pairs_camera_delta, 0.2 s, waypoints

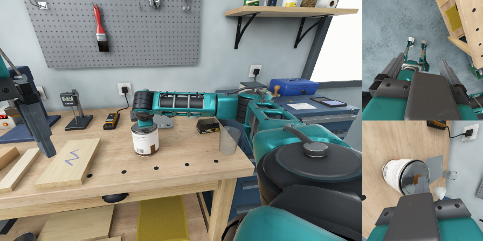R -150 5 664, -22 26 94, -19 -96 22, 0. L -209 53 179, 0 89 46, 58 -38 72, 94. Camera 1335, 0 -89 -46

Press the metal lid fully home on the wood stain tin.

R: position x=+0 y=+7 z=+7 rotation rx=-0.1 ry=+0.0 rz=+0.1 | L: position x=+0 y=+0 z=+0
